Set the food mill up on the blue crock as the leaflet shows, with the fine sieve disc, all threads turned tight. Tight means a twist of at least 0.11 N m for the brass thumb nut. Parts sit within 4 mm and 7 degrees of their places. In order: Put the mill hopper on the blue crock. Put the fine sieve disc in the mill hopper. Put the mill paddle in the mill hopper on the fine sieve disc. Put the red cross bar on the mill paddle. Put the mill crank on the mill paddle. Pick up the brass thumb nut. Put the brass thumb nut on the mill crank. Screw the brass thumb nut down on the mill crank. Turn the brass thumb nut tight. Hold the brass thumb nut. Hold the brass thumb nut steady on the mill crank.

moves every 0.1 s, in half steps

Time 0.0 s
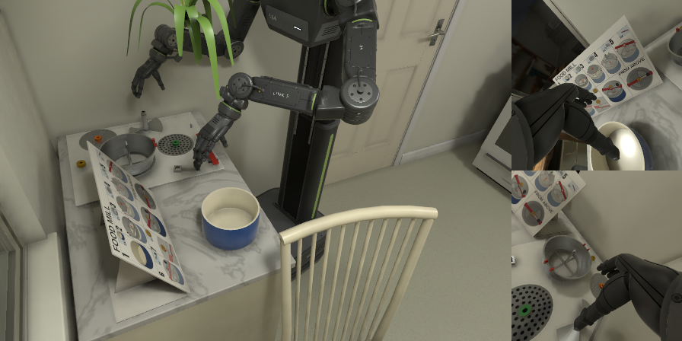C541 R412669545500600500424500435081t513490603i518589604m503590605r489590602l476588586e479647611 L476660452500600500576500565081t513510603i518411604m503411605r489410602l476412586e569614450

R501498502 L501498502
B500500502
B499500508
B498500517
B497500526
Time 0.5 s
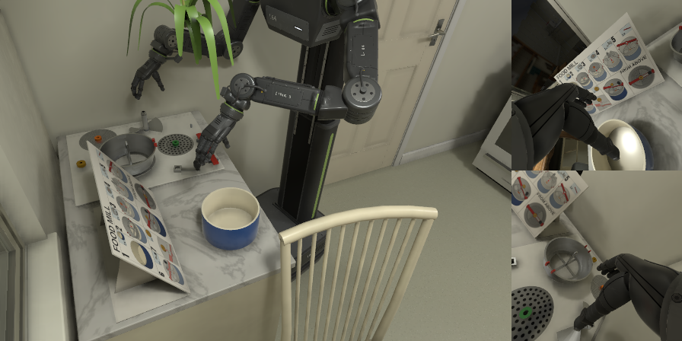C541 R412669542500600500425500434081t513490603i518589604m503590605r489590602l476588586e479647610 L478660450500600500575500566081t513510603i518411604m503411605r489410602l476412586e571614451

B497500535
B496501543
B495501550
B494500557
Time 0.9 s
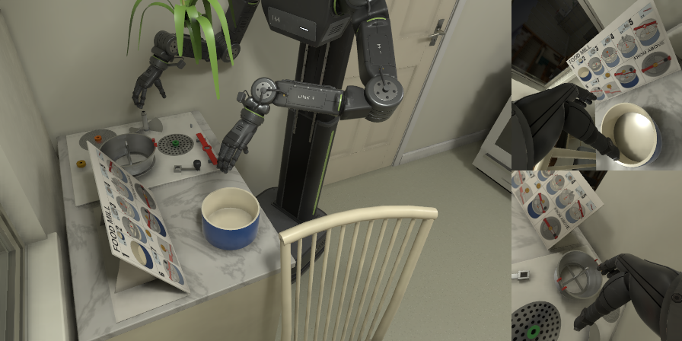C541 R418669527500600500434500425081t513490603i518589604m503590605r489590602l476588586e476647602 L495660443500600500566500575081t513510603i518411604m503411605r489410602l476412586e587614455

B494500563
B493500569
B493500574
B492500579
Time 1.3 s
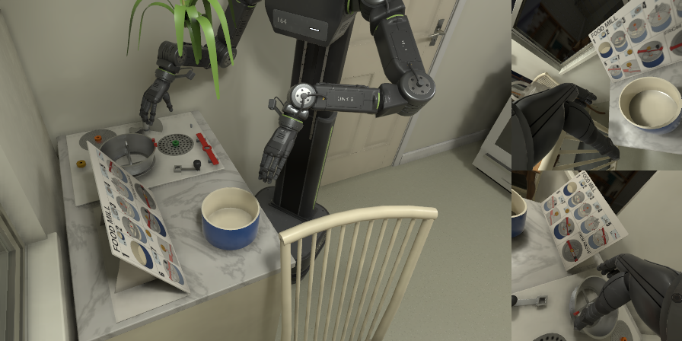C541 R431669503500600500450500414081t513490603i518589604m503590605r489590602l476588586e473647588 L522660436500600500550500586081t513510603i518411604m503411605r489410602l476412586e610614466

B492501582
B491501584
B491500585
B491500586
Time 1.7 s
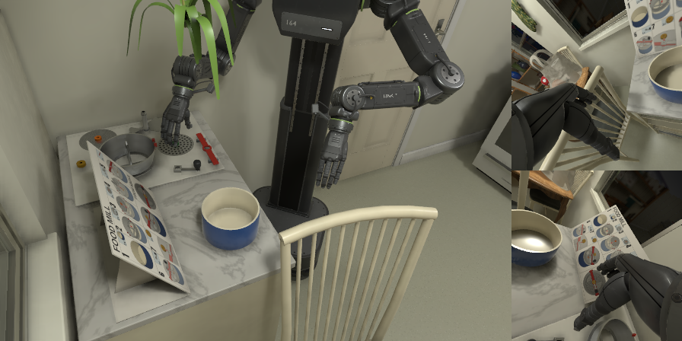C541 R453669478500600500472500404081t513490603i518589604m503590605r489590602l476588586e473647571 L558660435500600500528500596081t513510603i518411604m503411605r489410602l476412586e636614485

L500498504 B492500586
R499500503 B492500584
B492500582
B492501579
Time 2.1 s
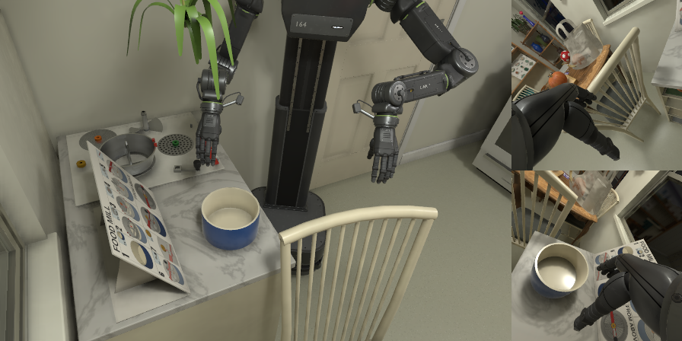C541 R480669459500600500496500400081t513490603i518589604m503590605r489590602l476588586e477647554 L593660443500600500504500600081t513510603i518411604m503411605r489410602l476412586e656614511

B492501575
B493500571
B494500565
B494500559
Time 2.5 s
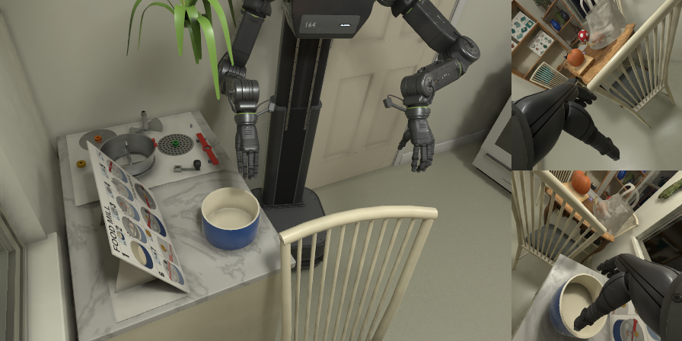C541 R507669449500600500517500401081t513490603i518589604m503590605r489590602l476588586e485647540 L620660457500600500483500599081t513510603i518411604m503411605r489410602l476412586e668614536

B495500551
B496500544
B496501536
B497501528
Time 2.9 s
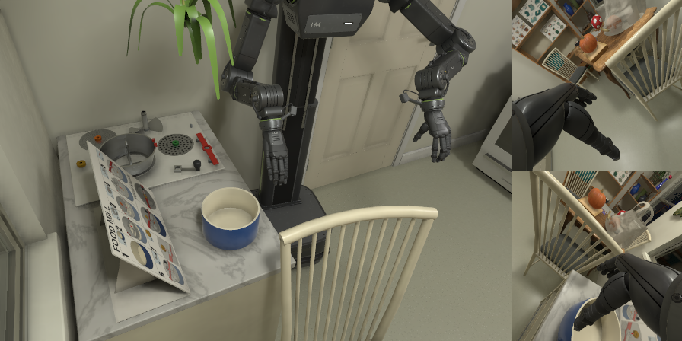C541 R525669445500600500530500405081t513490603i518589604m503590605r489590602l476588586e490647533 L636660468500600500470500595081t513510603i518411604m503411605r489410602l476412586e673614553

B498500519
B499500511
hold
hold
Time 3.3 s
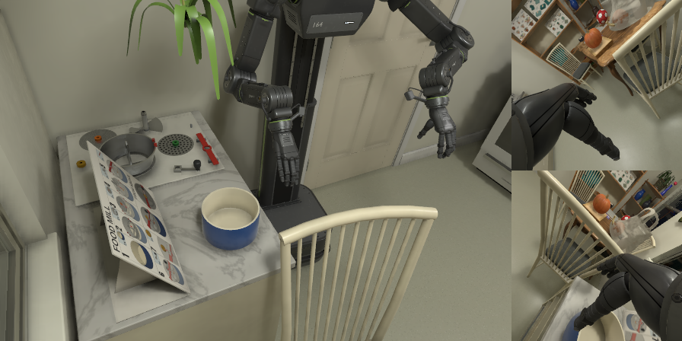C541 R530669444500600500534500406081t513490603i518589604m503590605r489590602l476588586e492647531 L640660471500600500466500594081t513510603i518411604m503411605r489410602l476412586e674614558

hold
hold
hold
hold
R499506503e501508497 L499506503e499508498
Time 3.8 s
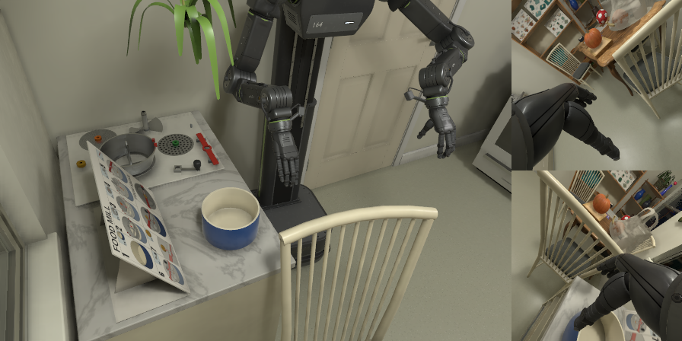C541 R530669444500600500534500406081t513490603i518589604m503590605r489590602l476588586e492647531 L640660471500600500467500594081t513510603i518411604m503411605r489410602l476412586e674614558

R499520503e501520497 L499518503e499520498
R499536503e501536497 L499536503e499538498
R498550501e502548499 L498550501e497550499
R500562500e503554501 L498564501e497558499
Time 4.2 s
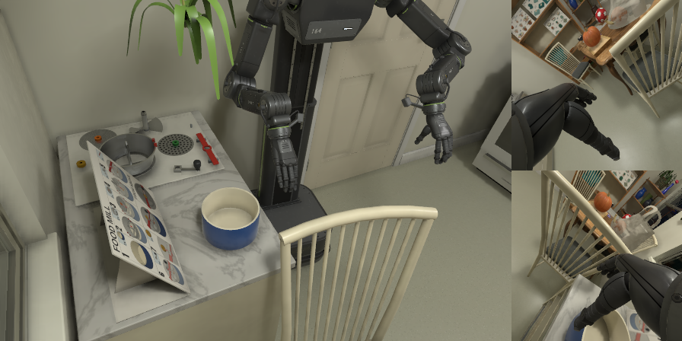C541 R530676444500600500534500406081t513490603i518589604m503590605r489590602l476588586e492652531 L640667471500600500467500594081t513510603i518411604m503411605r489410602l476412586e674619558

R500564500e503554501 L498564501e497558499
R499558503e503554501 L499558503e497556499
R499552503e502552499 L499552503e499554498
R499548503e501552497 L499548503e499552498
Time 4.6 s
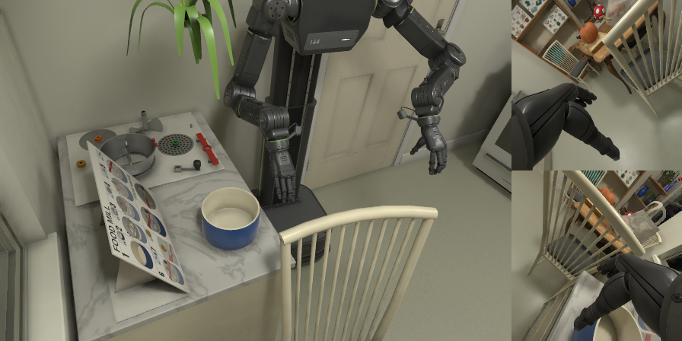C541 R530686444500600500534500406081t513490603i518589604m503590605r489590602l476588586e492661532 L640678471500600500467500594081t513510603i518411604m503411605r489410602l476412586e674629558

R499548503e501552497 L499548503e499550498
R499550503e501552497 L501548502e499552498
R499550503e501552497 L501550502e499552498
R499552503e501552497 L499552503e499552498
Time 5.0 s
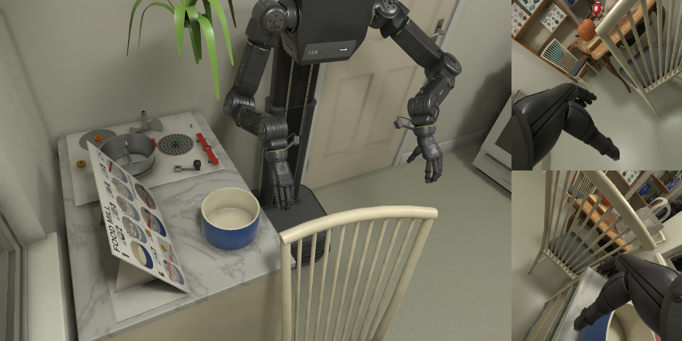C541 R530695444500600500534500406081t513490603i518589604m503590605r489590602l476588586e492670532 L640686471500600500467500594081t513510603i518411604m503411605r489410602l476412586e674638558

R499548503e501552497 L499550503e499552498
R499542503e502552495 L498540501e501548497
R500526500e501540493 L498526501e503538496
R500512500
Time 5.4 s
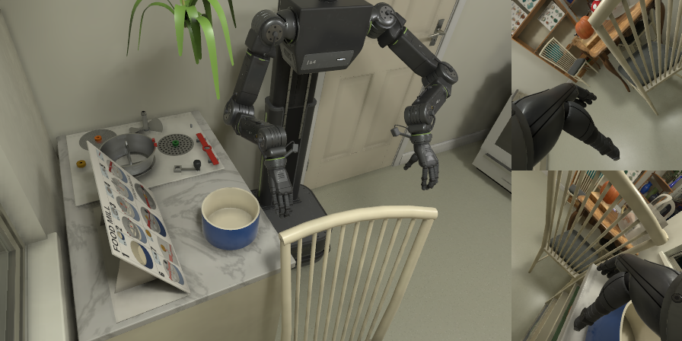C541 R530701444500600500534500406081t513490603i518589604m503590605r489590602l476588586e492679531 L640693471500600500467500594081t513510603i518411604m503411605r489410602l476412586e674646557

hold
R499500503
hold
hold
L501500502
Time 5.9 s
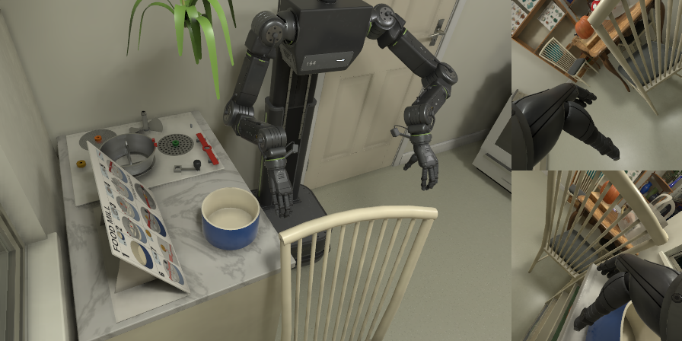C541 R530702444500600500534500406081t513490603i518589604m503590605r489590602l476588586e492680531 L640693471500600500467500594081t513510603i518411604m503411605r489410602l476412586e674647557

R483492511497502499500t500505501i500495501m500495500r500495500l500497502e477494508
R450478534493508499500t500510501i500490501m500489500r500489500l500492504e427480528
R419464557488512499500t500511501i500488501m500488500r500488500l500491504e392468556
R403462573487514500500t500512500i500488500m500488500r500488500l501491504e396464581
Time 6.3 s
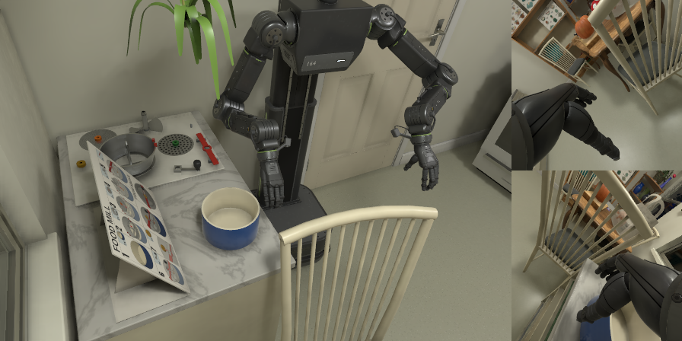C541 R521698450500600495529496404066t513500605i518578606m503579605r490579602l476580590e483677536 L640693471500600500467500594081t513510603i518411604m503411605r489410602l476412586e674647557

R397468575487516500500t500512500i500489500m500488500r500488500l501492502
R396480576488516499500t500512500i500489500m500488500r500488500l500490502
R393490575488516499500t500504500i500499500m500499500r500494500l500493501
R391496576487516500500t501513499i500494500m500497500r500495500l500494500
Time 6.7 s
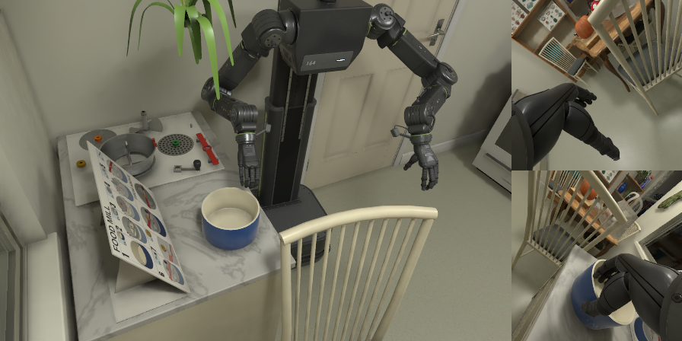C541 R504694463500599488520488403046t513511605i518569606m503569605r490567602l477570592e471672555 L640693471500600500467500594081t513510603i518411604m503411605r489410602l476412586e674647557

R389498577487518500500t500502500i500496500m500496500r500497500l500497500
R389498577487518500500t500503500m500495500l500497500e500460632
R389498577488518502500t500503500i500497500m500499500e511456626
R389498577486516503500t501515497i500492498m500497499e514448620
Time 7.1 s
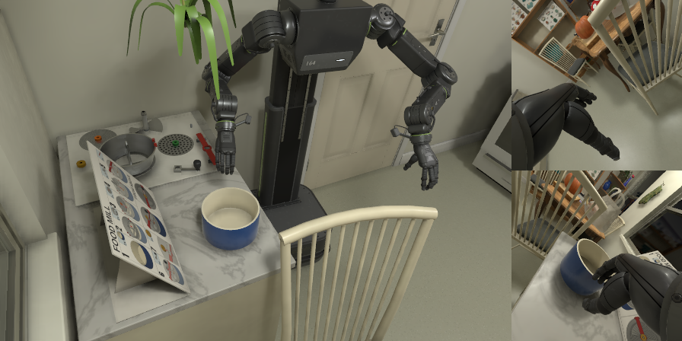C541 R485694475498598480510480403035t513517604i518563606m503565605r490564602l477566592e469664577 L640693471500600500467500594081t513510603i518411604m503411605r489410602l476412586e674647557

R389500577486516503500t499500500i500500499m500499500
R388500578487518500500t499496500i500502500e515438601
R388500578487518500500e523442590
R389500580487518500500e517434579
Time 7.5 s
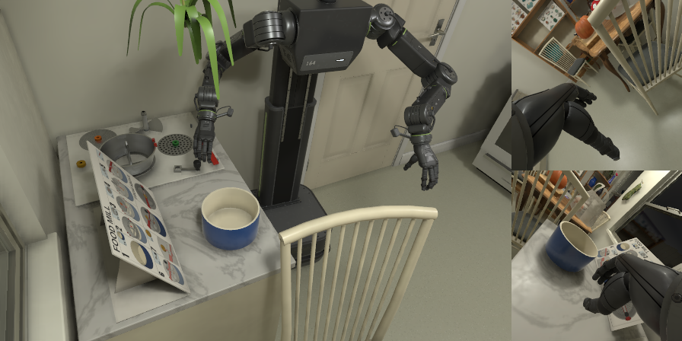C541 R467694488496596472501472404035t512516604i518563605m503564605r490564602l477566592e472654595 L640693471500600500467500594081t513510603i518411604m503411605r489410602l476412586e674647557

R390500579485518501500e505422568
R389500577485518501500e508432557
R389500577487518500500e525460546
R389498577487518500500e541490535
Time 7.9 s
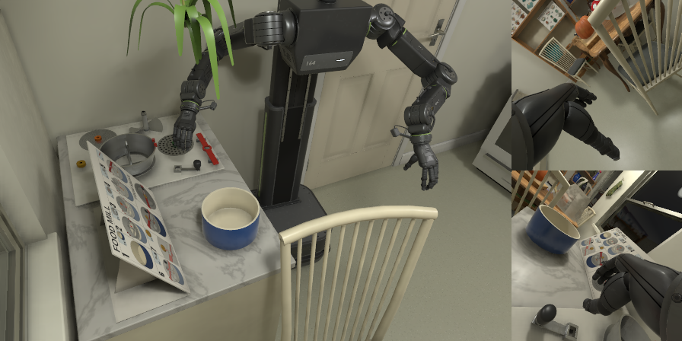C541 R448694501493593465492464407036t512515604i518564605m503564605r490564602l477566592e473642605 L640693471500600500467500594081t513510603i518411604m503411605r489410602l476412586e674647557

R389498577487518500500e560528522
R391498576485516501500e574564503
R393502575485516501500e570578487
R396506576485516501500e549566476
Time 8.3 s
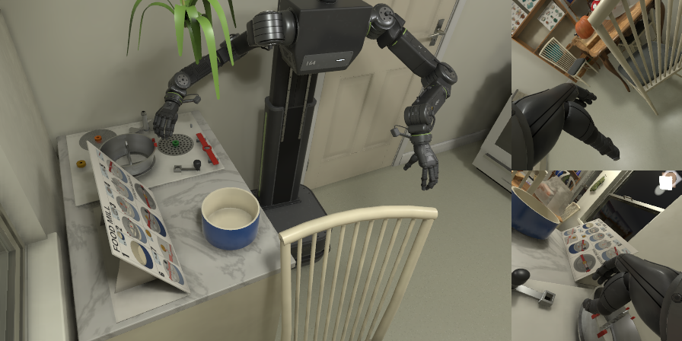C541 R429693514489590458483456412036t512515604i518564605m503564605r490564602l477566592e484650607 L640693471500600500467500594081t513510603i518411604m503411605r489410602l476412586e674647557

R397514575485518501500
R396522574484518500500
R403530568487518500500
R414532560489514501500
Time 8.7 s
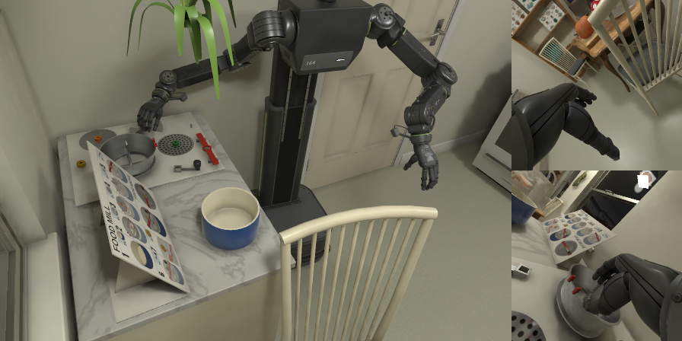C541 R412697527484586451474449418036t512515604i518564605m503564605r490564602l477566592e487658602 L640693471500600500467500594081t513510603i518411604m503411605r489410602l476412586e674647557

R435526544494510501500
R463516524
hold
hold
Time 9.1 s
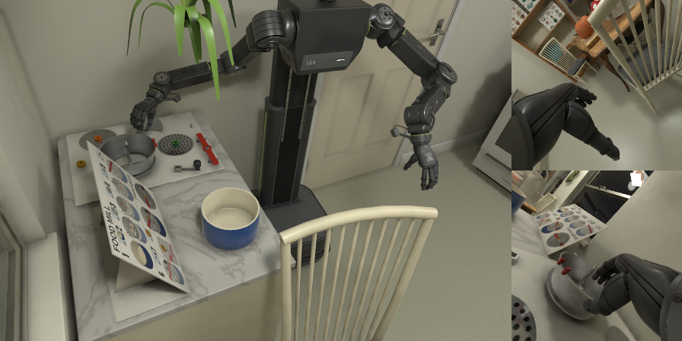C541 R405700531482585450472447420036t512515604i518564605m503564605r490564602l477566592e484661598 L640693471500600500467500594081t513510603i518411604m503411605r489410602l476412586e674647557

hold
R501520493
R499542485
R499552480
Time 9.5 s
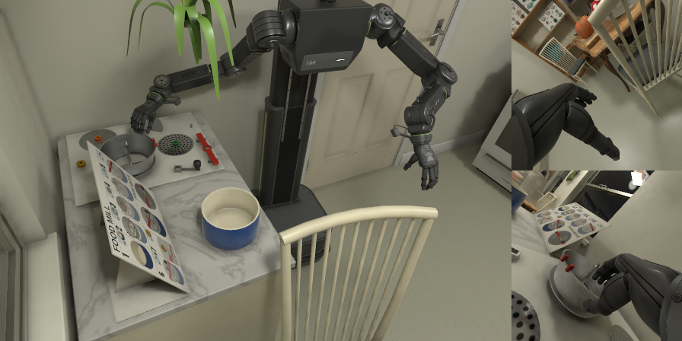C541 R405704530482585450472447420036t512515604i518564605m503564605r490564602l477566592e484662596 L640693471500600500467500594081t513510603i518411604m503411605r489410602l476412586e674647557

R497550481
R498544483
R497540486
R498526492
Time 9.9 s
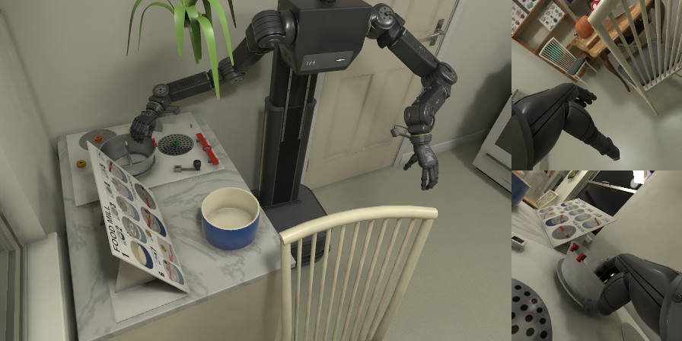C541 R404711527482585450472447420036t512515604i518564605m503564605r490564602l477566592e483666590 L640693471500600500467500594081t513510603i518411604m503411605r489410602l476412586e674647557

hold
hold
Rt501502500i500497500m500497500r500497500l500498500
Rt501505500i500495500m500495500r500495500l500496500
Ri500495500m500495500r500495500
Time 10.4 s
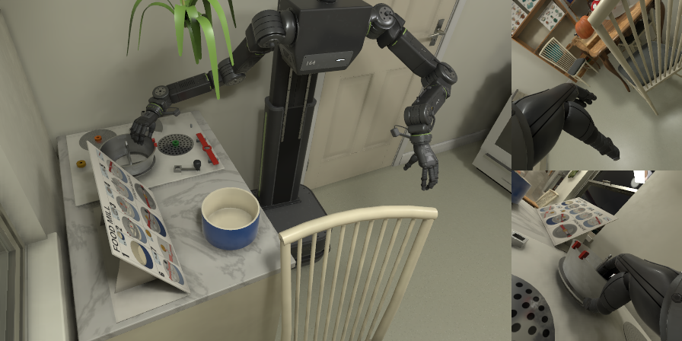C541 R404712526482585450472447420030t513518604i518560605m503561605r490561602l477564592e483666589 L640693471500600500467500594081t513510603i518411604m503411605r489410602l476412586e674647557

R500500500i500495500m500495500r500495500l500496500
Rt500503500i500495500m500495500r500495500l500496500
Rt500503500i500495500m500495500r500495500l500496500
Ri500495500m500495500r500495500l500495500
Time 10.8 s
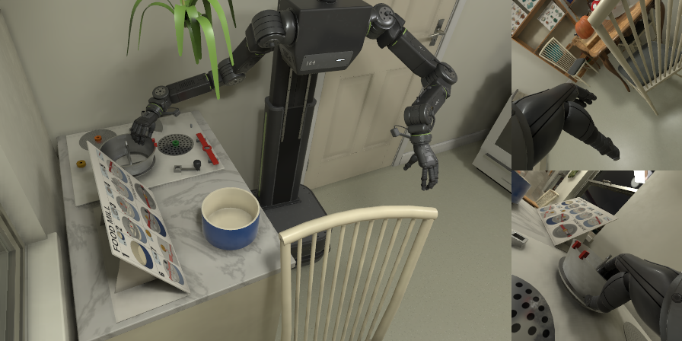C541 R404712526482585450472447420021t513522604i518554605m503555605r490555602l477559592e483666589 L640693471500600500467500594081t513510603i518411604m503411605r489410602l476412586e674647557

Rt500503500i500495500m500495500r500495500l500495500
Rt500503500i500495500m500495500r500495500l500494500
Rt499503500i500495500m500495500r500494500l500494500
Rt499504500i500495500m500494500r500494500l500499500
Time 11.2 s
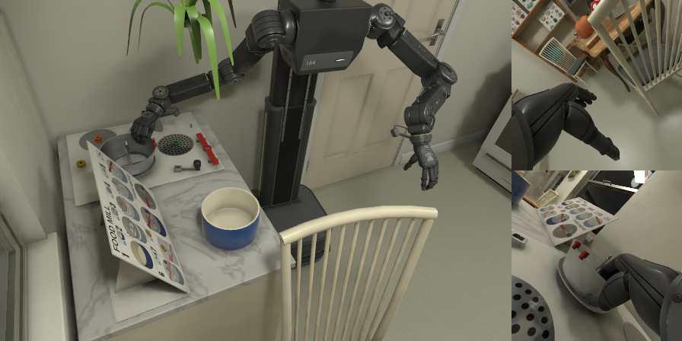C541 R404712526482585450472447420012t513525604i518549606m503549606r490549602l476554592e483666589 L640693471500600500467500594081t513510603i518411604m503411605r489410602l476412586e674647557

Rt500504500i500494500m500494500r500494500
Rt500504500i500494500m500494500r500499500
Rt500504500m500499499r500500499
Rt500504500i500499499
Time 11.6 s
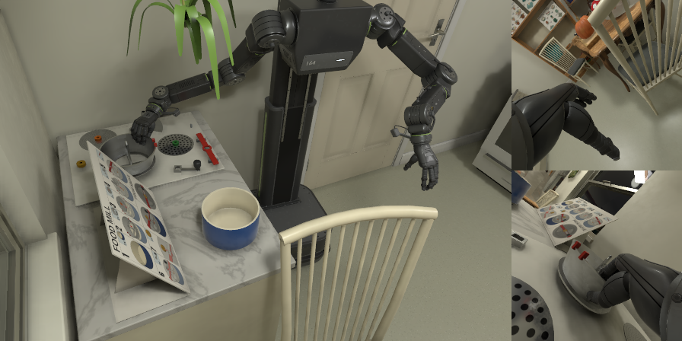C541 R404712526482585450472447420004t513529604i518546607m503545606r489547603l477554592e483666589 L640693471500600500467500594081t513510603i518411604m503411605r489410602l476412586e674647557

Rt500504500i500499499m500500499
Rt500504500i500499499
Rt501511496i499489496m500497499r500499500l500498500
Rt503522490i498483493m500494497r500497499
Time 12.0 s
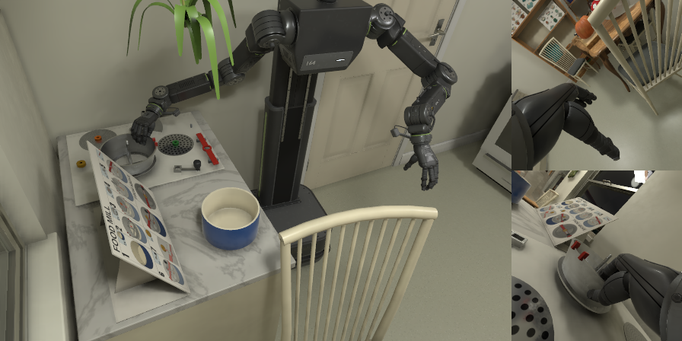C541 R404712526482585450472447420001t513531605i518544606m503545605r489547602l477553592e483666589 L640693471500600500467500594081t513510603i518411604m503411605r489410602l476412586e674647557

Rt504530483i498479490m501491495r501496498l501497499
Ri498482491m501493496l501497499
Rt504531483i497483491m501492496l500497499
Rt504530484i497480490l500499500
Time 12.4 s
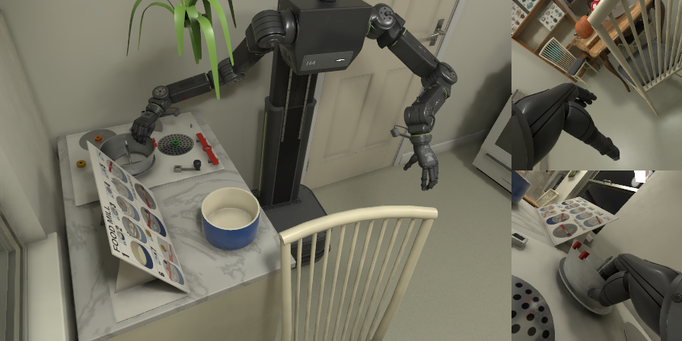C541 R404712526482585450472447420000t513533604i517543606m504544605r490546601l477552591e483666589 L640693471500600500467500594081t513510603i518411604m503411605r489410602l476412586e674647557

hold
R502492504
R502480504
R509456495498498501500
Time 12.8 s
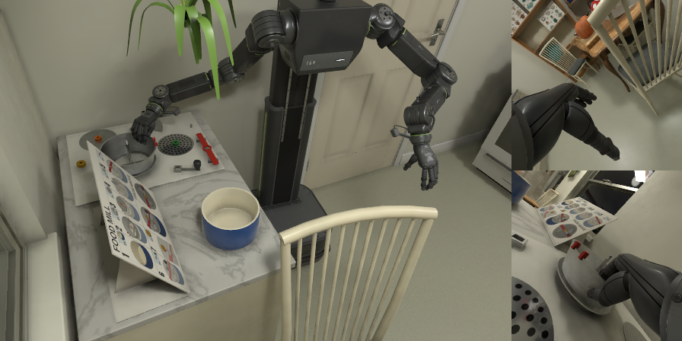C541 R404711526483585451471448420000t513532604i519543606m505543604r490546601l477552592e483666590 L640693471500600500467500594081t513510603i518411604m503411605r489410602l476412586e674647557

R521426484498492501500r500499500l499498500e500472538
R540406469496488502500e502464546
R557398458496482500500
R567398448496478500500
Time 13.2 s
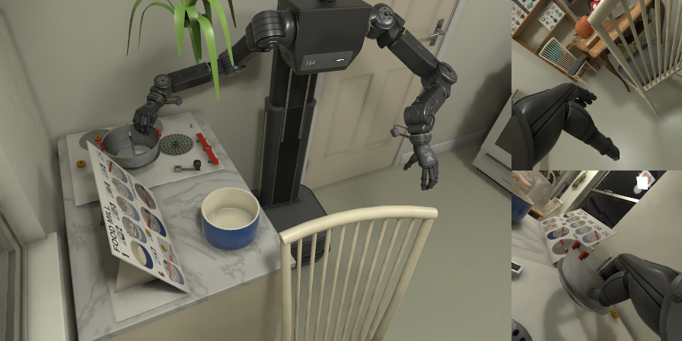C541 R411696521486585450477448418000t513532604i519543606m505543604r490546602l477551592e483660597 L640693471500600500467500594081t513510603i518411604m503411605r489410602l476412586e674647557

R572400443496476500500m499493497r500498499l501498499
R576406439496476500500
R581416436494474501500
R589432429494474501500
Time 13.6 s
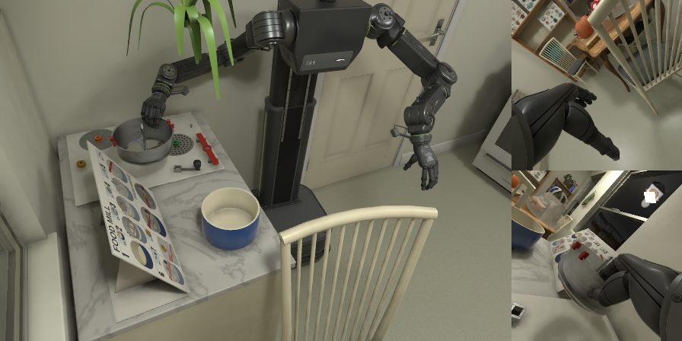C541 R424681510493585448489447416000t513532604i519543606m503543605r490545601l478551591e482654602 L640693471500600500467500594081t513510603i518411604m503411605r489410602l476412586e674647557

R595454424494474501500l499500500e483490498
R600474419494474501500e481498490
R602492418496474500500
R603500417496476500500
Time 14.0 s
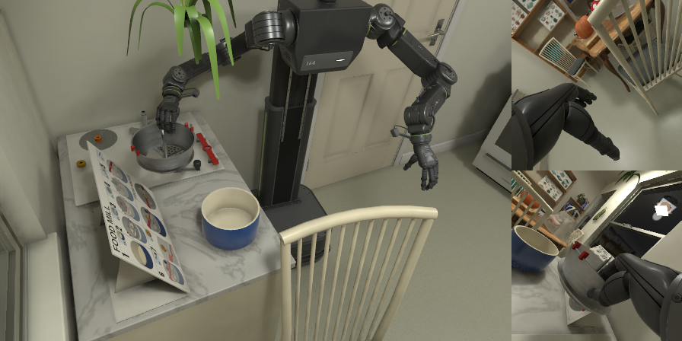C541 R441678496500584446502446416000t513532604i519542606m503543605r490545601l477551591e478652602 L640693471500600500467500594081t513510603i518411604m503411605r489410602l476412586e674647557

R603504417496476500500
R603506417494476501500
R603508417495476503500e489542445
R603508417496476502500e491550437
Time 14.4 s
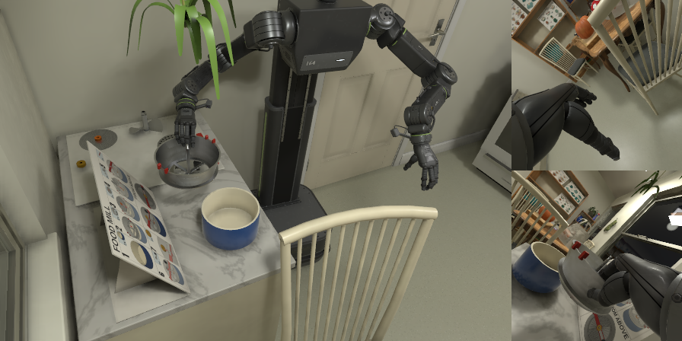C541 R458679481507584445514445418000t513532604i519542606m503543605r490545601l477551591e474656595 L640693471500600500467500594081t513510603i518411604m503411605r489410602l476412586e674647557

R602510418496476500500e489548429
R602512418496474500500
R602516418496474500500
R595516424496476500500e478528421
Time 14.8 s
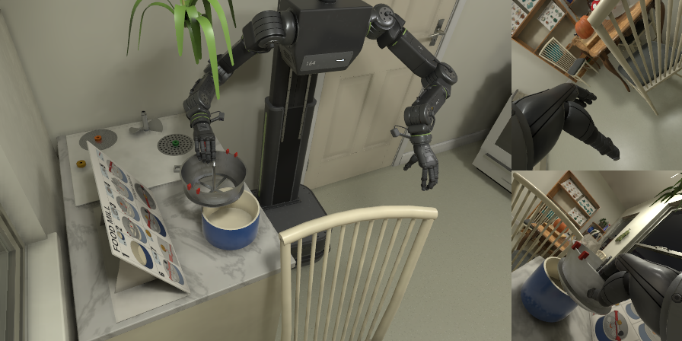C541 R476683466515583447526445421000t513532604i519542606m503543605r490545601l477551591e471663583 L640693471500600500467500594081t513510603i518411604m503411605r489410602l476412586e674647557

R584514432496482500500e484522427
R562510451496488500500
R536504474
hold
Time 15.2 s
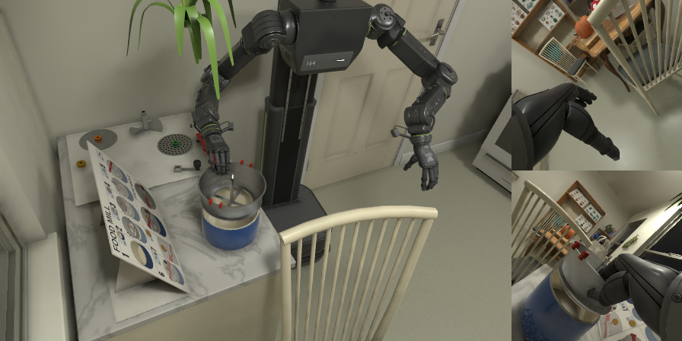C541 R486685458519583447532444423000t513532604i519542606m503543605r490545601l477552592e469666573 L640693471500600500467500594081t513510603i518411604m503411605r489410602l476412586e674647557

Ri497481490m501492495r500499500
hold
hold
hold
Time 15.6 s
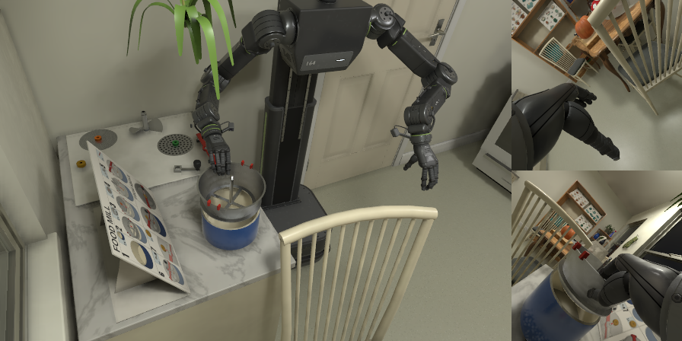C541 R486685458519583447532444424000t513532604i518542605m501542604r490545601l477551591e469666572 L640693471500600500467500594081t513510603i518411604m503411605r489410602l476412586e674647557

hold
R502494504
hold
R502494504496500500500
hold
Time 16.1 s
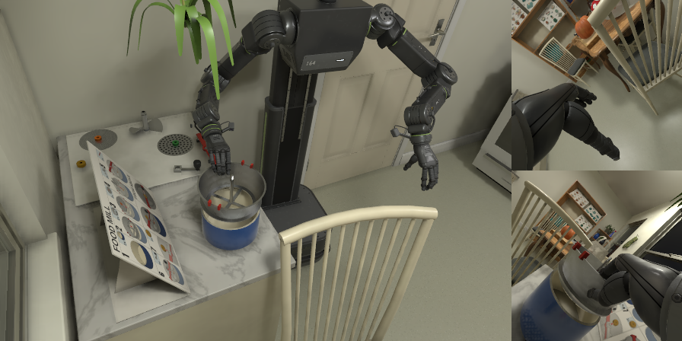C541 R486685458519583447532444424000t513532604i518542605m501542604r490545602l477551591e469666572 L640693471500600500467500594081t513510603i518411604m503411605r489410602l476412586e674647557

hold
hold
R500510500498500496500
R498524496499500494500
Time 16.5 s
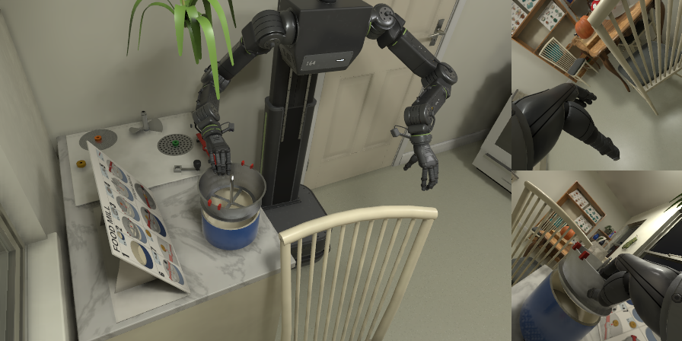C541 R486686458519582446531443424000t513532604i518542605m501542604r490545602l477551591e469666572 L640693471500600500467500594081t513510603i518411604m503411605r489410602l476412586e674647557

R498522496
R499512498
R499510503t503531483i498481491m503491495
R500516504
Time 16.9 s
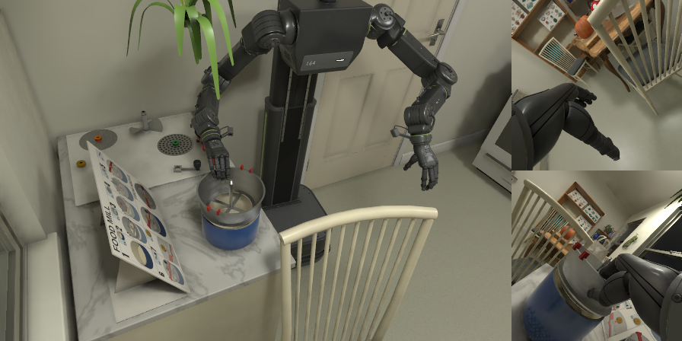C541 R486689457520582446530443424000t513532604i518543606m503543605r490545602l477551591e469667572 L640693471500600500467500594081t513510603i518411604m503411605r489410602l476412586e674647557

R500522504
R502522504m500493496l499499500
R501514502
hold
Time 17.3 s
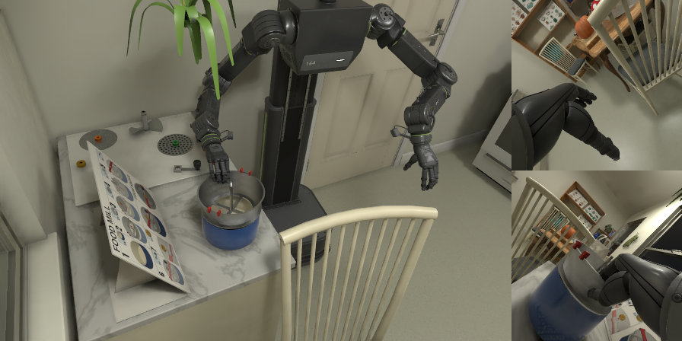C541 R486693457521582446530442424000t513532604i517543606m505543605r490545602l476551592e470668572 L640693471500600500467500594081t513510603i518411604m503411605r489410602l476412586e674647557

hold
hold
Rl501498500
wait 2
R500498500
R502498499
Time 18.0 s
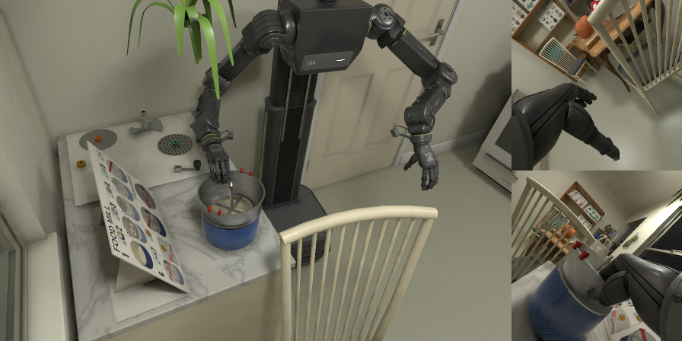C541 R486693457520582446530443424000t513532604i517542606m504543605r490545602l477550592e470668572 L640693471500600500467500594081t513510603i518411604m503411605r489410602l476412586e674647557

hold
R503500501
R504500503
hold
R502498504
R500498504
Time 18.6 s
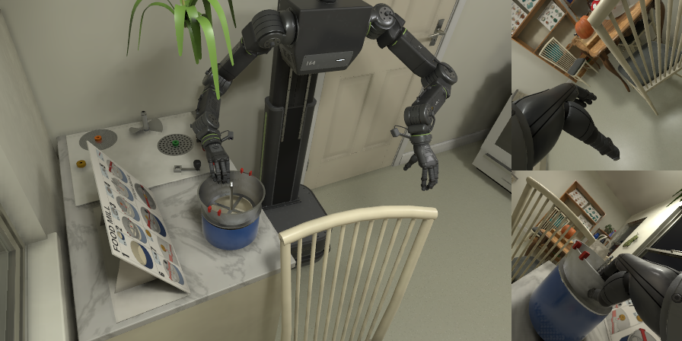C541 R486693457520582446530442424000t513532604i517543606m504543605r490545602l477550592e470668572 L640693471500600500467500594081t513510603i518411604m503411605r489410602l476412586e674647557

hold
hold
R497498504
R496498502
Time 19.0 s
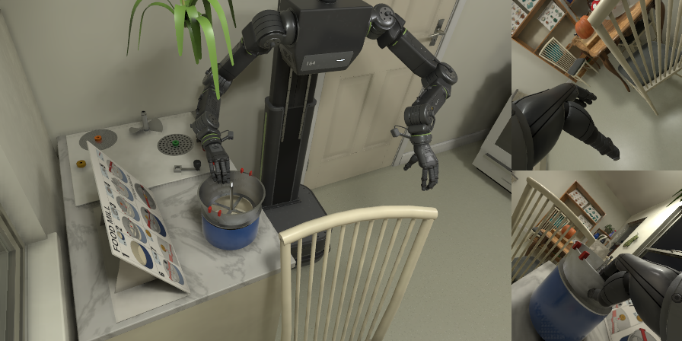C541 R486693458520582446530443424000t513532604i517543606m504543605r490545602l477550592e470668572 L640693471500600500467500594081t513510603i518411604m503411605r489410602l476412586e674647557

hold
R499498498
hold
hold
